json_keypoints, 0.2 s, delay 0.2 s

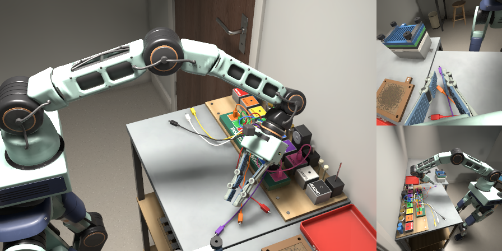R 498 -238 90, -63 -38 -68, -48 88 -5, 17. Base. Camera 159 -909 1009, 22 71 -67, 95 -30 0
{"arm": {"points": [573.6, -192.2, 171.2, 506.8, -254.2, 90.9, 489.2, -221.8, 89.1]}, "base": [0.0, 0.0, 0.000]}

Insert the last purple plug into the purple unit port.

{"arm": {"points": [576.6, -188.4, 119.0, 504.4, -256.8, 49.4, 484.3, -225.8, 49.6]}}
